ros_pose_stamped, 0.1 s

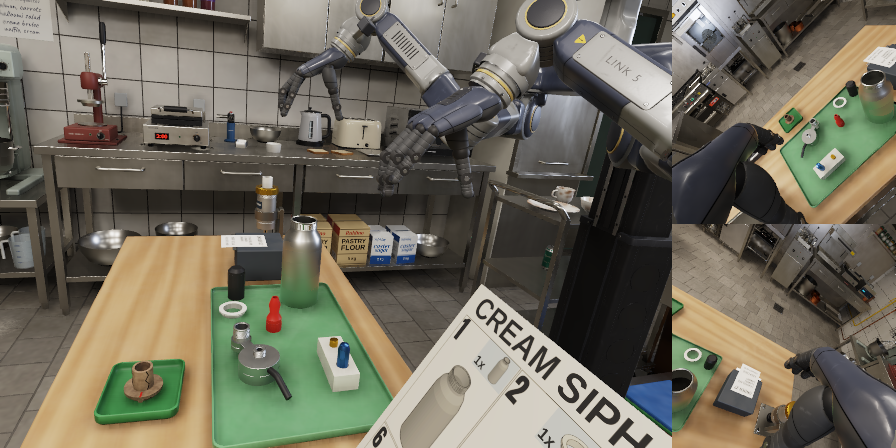R 576 -135 1214, 0 0 -100, 100 0 0, 96, tips 15 -12 123, 21 106 124, 4 106 125, -13 107 122, -28 104 102. L 434 251 1150, 0 0 -100, -100 0 0, 96, tips 15 12 123, 21 -106 124, 4 -106 125, -13 -107 122, -28 -104 102. Base. Camera 628 796 1266, -13 -94 -30, -99 11 9
right_pose: {position: {x: 0.5761, y: -0.1355, z: 1.2138}, orientation: {x: -0.708, y: -0.707, z: 0.001, w: 0.001}}
right_gripper: {position: 0.0960}
right_thumb: {thumb_x: 0.0149, thumb_y: -0.0120, thumb_z: 0.1231}
right_index: {index_x: 0.0211, index_y: 0.1056, index_z: 0.1242}
right_middle: {middle_x: 0.0039, middle_y: 0.1063, middle_z: 0.1253}
right_ring: {ring_x: -0.0126, ring_y: 0.1067, ring_z: 0.1216}
right_little: {little_x: -0.0282, little_y: 0.1043, little_z: 0.1022}
left_pose: {position: {x: 0.4342, y: 0.2507, z: 1.1504}, orientation: {x: 0.707, y: -0.708, z: -0.001, w: 0.001}}
left_gripper: {position: 0.0960}
left_thumb: {thumb_x: 0.0151, thumb_y: 0.0120, thumb_z: 0.1231}
left_index: {index_x: 0.0211, index_y: -0.1057, index_z: 0.1242}
left_middle: {middle_x: 0.0040, middle_y: -0.1062, middle_z: 0.1253}
left_ring: {ring_x: -0.0125, ring_y: -0.1069, ring_z: 0.1215}
left_little: {little_x: -0.0281, little_y: -0.1044, little_z: 0.1022}
base: {forward: 0.0000, left: 0.0000, turn_left: 0.000}

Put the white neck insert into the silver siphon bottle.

right_pose: {position: {x: 0.5763, y: -0.1337, z: 1.2139}, orientation: {x: -0.707, y: -0.707, z: 0.001, w: 0.000}}
left_pose: {position: {x: 0.4344, y: 0.2522, z: 1.1500}, orientation: {x: 0.707, y: -0.707, z: -0.001, w: 0.001}}
base: {forward: 0.0446, left: -0.0313, turn_left: 0.074}
